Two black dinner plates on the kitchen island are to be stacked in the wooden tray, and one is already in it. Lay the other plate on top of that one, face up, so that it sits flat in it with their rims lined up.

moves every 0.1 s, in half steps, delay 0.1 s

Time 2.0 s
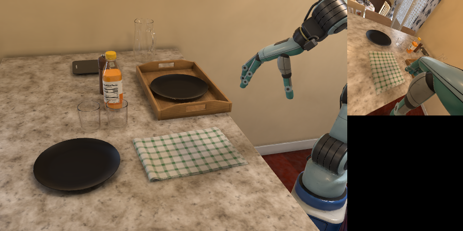C529 R570603480500600500413500549114t518487647i525624648m505625649r485625645l467623622e679571539

hold
R484500495500498500500t500503501i500496501m500496500r500496500l500497501
R459500490500494500500t500507501i500493501m500493500r500493500l500495503
R427502483501488503500t500510501i500490501m500490500r500490500l500493504
R398504476502484504500t500511500i500490500m500489500r500490500l500494503
R378508471503480506500t500511500i500490500m500489500r500489500l501494503
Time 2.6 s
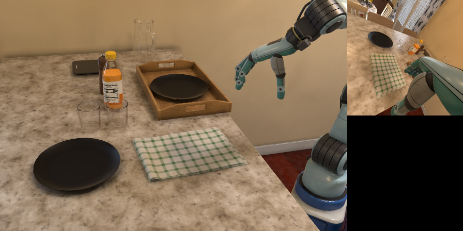C529 R560604478500600500410499544098t518498648i525613650m505614649r485615645l467615626e674569533

R366510468504480509500t500510500i500490500m500489500r500489500l500494502
R363514469504482514500t500511500i500490500m500489500r500489500l500494502
R364518467504482516500t500511500i500490500m500489500r500489500l500492502
R366522468503484518500t500510500i500491500m500489500r500489500l500491501
R366526468505484519500t500510500i500490500m500489500r500489500l500490500
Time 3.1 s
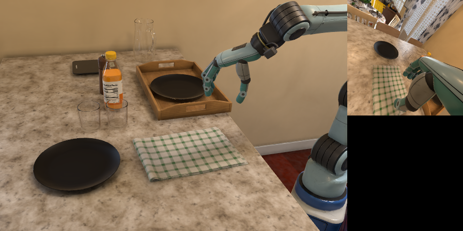C529 R533606472492600503405492531065t518514648i525597650m505597649r485597645l467603630e659568521

R367532467504484521500t500509500i500490500m500489500r500489500l500490500
R367536467506486522500t500509500i500489500m500489500r500489500l500490500
R370542469505486524500t500509500i500489500m500489500r500489500l500489500
R373546468504488525500t500510500i500493500m500495500r500495500l500489500
R376556470505488528500t500505500i500494500m500495500r500495500l500495500
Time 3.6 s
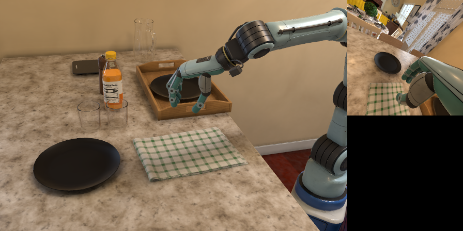C529 R505614465479598505405478521035t518528648i525581650m505581649r485581645l467586630e643569512

R379562469505490528500t501510498i500492498m500496499r500498500l500495500
R385570471504490530500t500501500i500498500m500498500l500499500
R390578471504490530500t500502500i500499500l500497500
R399584474504492530500t501512497i500494498m500497499l500499500
R410590476503494527500t499500500i500501500m500501500
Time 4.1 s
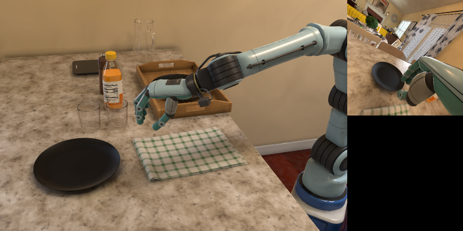C529 R480628460460592507409460514023t518535648i525576649m505578649r485579645l467581630e628575505

R422590478501496526500m500501500
R434592483502496524500t499493502m500502501
R448582486501496522500
R463570488502498517500
R477548491
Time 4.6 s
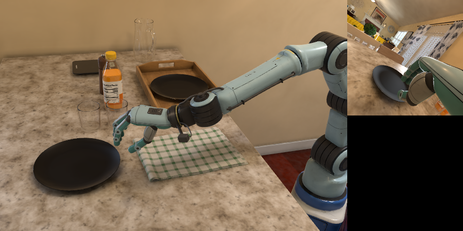C529 R466645457447584507416446511027t518533648i525578649m505579649r485579645l467581630e617583500

hold
hold
hold
R500504500499500502500
R497518501500500504500
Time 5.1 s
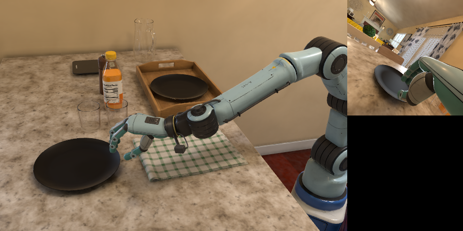C529 R465648456445583507418444511027t518533648i525578649m505579649r485579645l467581630e615585499

R496536500500500507500
R491554499501500510500
R491562499501500510500
R488562500502500508500
R487554502
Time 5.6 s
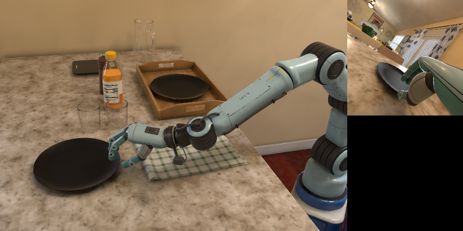C529 R463658456440580508421440511027t518533648i525578649m505579649r485579645l467581630e613590498

R483542502
R480530502499500502500
R477518503
R475514504
R475512504t500495501
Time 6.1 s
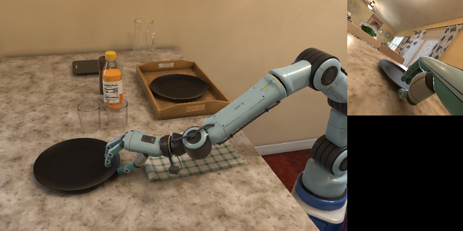C529 R459662456439579508422439511022t518538647i525578649m505579649r485579645l467581630e609594497

R477512503t500493501
Rt500492502
R489512503t500492502
R494512503t500492502
Rt500491502
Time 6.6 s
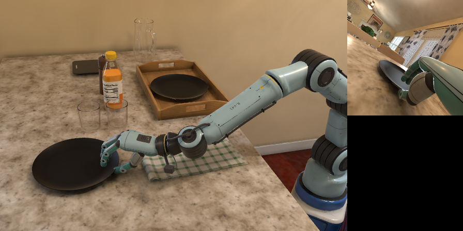C529 R457662456439579508422439511024t518536647i525578649m505579649r485579645l467581630e607594496

hold
Rt499491502
Rt499495501i500496500m500496500r500496500l500496500
Rt499497501i500494500m500495500r500495500l500495500
Rm500494500r500495500l500495500
Ri500494500m500494500r500495500l500495500
Ri500494500m500494500r500495500l500495500
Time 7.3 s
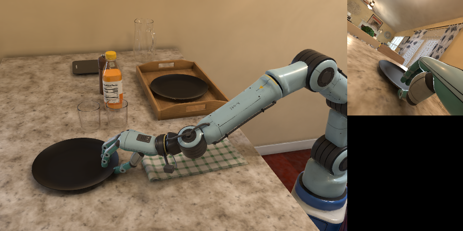C529 R457662456439579507422439511018t518537647i525572649m505573649r485574645l467576630e607594496

Ri500494500m500494500r500495500l501495500
Ri500494500m500494500r500495500l501495500
Ri500494500m500494500r500495500l500495500
Ri500494500m500494500r500495500l500495500
Rt500503500i500497499m500499499r500493500l500493500
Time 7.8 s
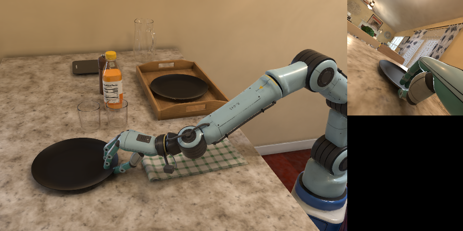C529 R457662456439579507422439511008t518537647i525563650m505564650r485566645l467568630e607594496

Rt501510497i499495497m500499498
Rt501517495i499492495m500498497
Rt501517495i499492495
Rt501517495i499488495m500496499r501496498l500499500
R499500502l500497500
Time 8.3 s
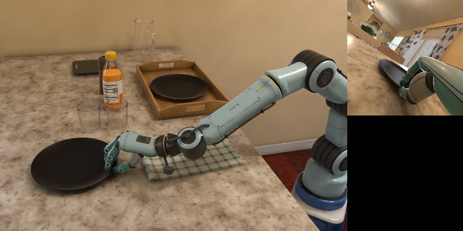C529 R457663457439579508422438511001t518542646i524561649m505562648r485561645l467562630e607595496

R500492500m501495499
R500478500
R502462501499500497500t501517494r500497499
R503442499r500498499
R503428499499500495500
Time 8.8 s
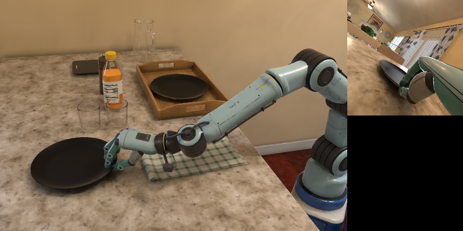C529 R457658457440579508421439510001t518542647i524560649m505561648r485560645l467559630e608593497

R503416499499500490500t502518494i500488495m500495497
R500406500499500486500
R499402502498500480500
R497398501496500475500
R497400501495500469500
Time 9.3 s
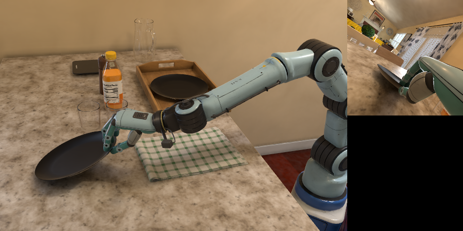C529 R457641457448585507416448512000t519543646i525561649m505560648r485560644l467559630e609585498

R498398499495500465500
R501400498496498463500
R501400498495498460500
R504406498495498458500
R502412497493498457500
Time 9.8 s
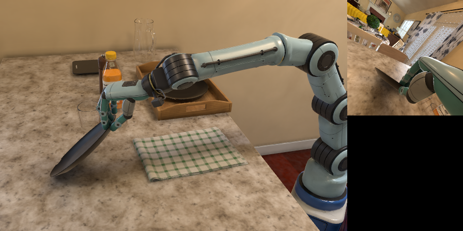C529 R457622457472596504405472513000t519544646i525560649m505560648r485560644l467559630e603583497

R505420496495498458500
R504428498495498458500
R505442499495500460500
R504458500496500467500
R505474499496500475500
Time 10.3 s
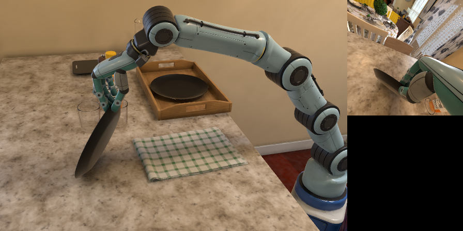C529 R459608456500600500401500513000t519544646i525561649m505560648r485560644l467559630e582597492

R504484500t500515495m500494497r500498499
R503494502499500490500
R502498504500500496500
R502498504
hold
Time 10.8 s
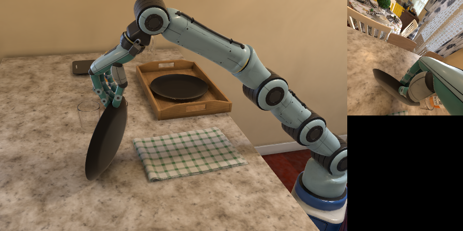C529 R460606456507600499401507513000t519544646i525561649m505560648r485559644l467559630e571608488

hold
R500498500i499487495
R498502499501500505500t500507498i499494498m500497499r500499500
R500508500502500513500t500499500i499500500m500501500r500501500
R502512501503500515500i499501500l500501500
R502518501502500520500r500501500
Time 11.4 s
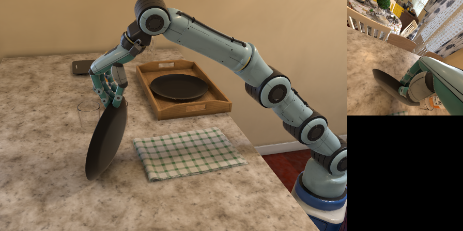C529 R460606456504600499401504513001t519543647i525562650m505560648r485560644l467559630e579599491

R497528501504500521500t500499500i501501500m500501500r500501500l500502500
R500532500503500523500i501502500m500502500r500502500l500503500
R500536500502500524500t500497500i500504500m500504500r500504500l500504500
R498540499502500524500t500497500
R497542501502500524500t500499499l500502500
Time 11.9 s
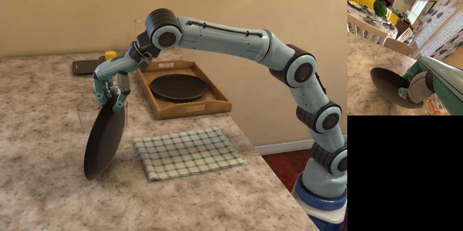C529 R459611456489599502401489512009t519538647i525565649m505564648r485563644l467564630e594587495

R497536501501500522500
R500520500503500515500
R500510500
Rt500501500
Rt500502500
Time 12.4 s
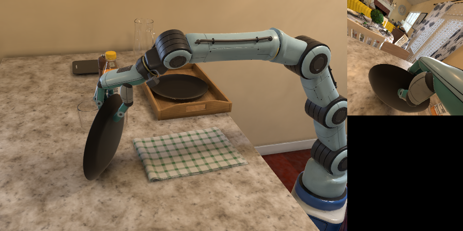C529 R458617456478598503403478512011t519537646i525567650m505565648r485565644l467565630e600584496

R500500500
Rt499502500
hold
Rt498497502i500495500m500498501r500497500l501499500
Ri500494500m500497501
Rm500496501
Rt501517495i499492496m500498498r500497500l500497500
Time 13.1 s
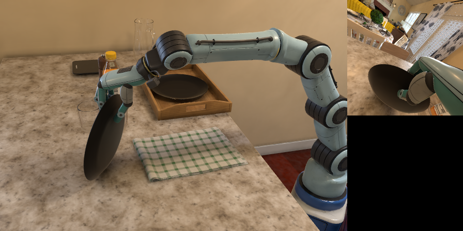C529 R458617456478597503403478512011t518534649i525562650m505562649r485562644l467564630e600584496

Rt503535487i499486493m501495496r500497500
Rt505546479i498482490m501492494l500498500
R503490502500500504500t506541480i499486492m501494496l501497499
R510470506499502509500t504538482i497479490m500493497r500498500l501497499
R522450517503504515500t504537482
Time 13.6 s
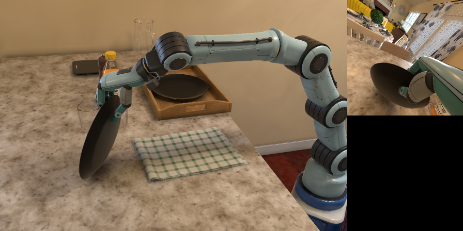C529 R458617457477597503404476512000t518544646i522560648m506559646r485559645l468561630e601583497

R540436535503506523500i501477489
R559426557506508526500m501493497l500499500
R576428576506510526500
R584442590507514525500
R588456599509516521500
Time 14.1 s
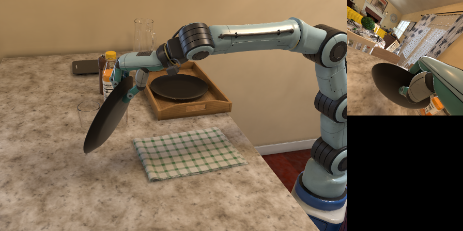C529 R469604468462592508410461517000t518543647i524559648m506558647r485557645l468560630e619575504

R587464606508518518500i499479490m500493496l499498499
R585472609507518516500
R582478614506520513500
R581482616507520511500
R577484619508520509500
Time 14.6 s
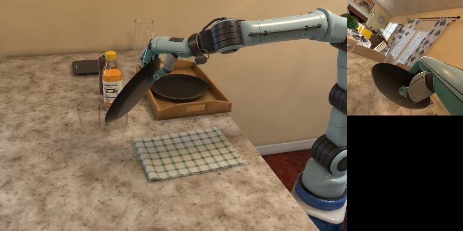C529 R485599491453587517417450526000t519543647i525559648m506557646r485557645l467559629e641569514

R573486621508522509500
R569488621508522507500
R565490623508522507500
R561492626509522505500
R560494627509524505500
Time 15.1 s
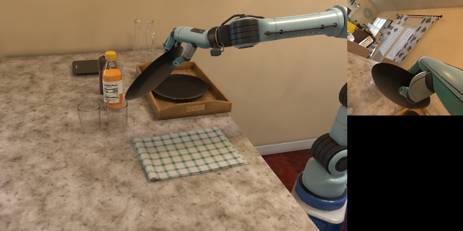C529 R499597517452583528425444535000t519543647i525559648m506557646r485557645l467559629e657568520

R555498629507524504500
R551500631507524504500
R546500633507524504500
R542502635508524502500i498480491m499492496l500499500
R535506636506526501500
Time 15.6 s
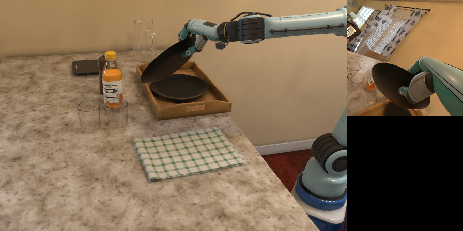C529 R510597544455581538432441544000t519543647i525559648m506557646r485557645l467559629e667569521

R529510637506524501500
R520516637506524501500
R516520636506524501500
R506530633507524500500
R499542626505522499500
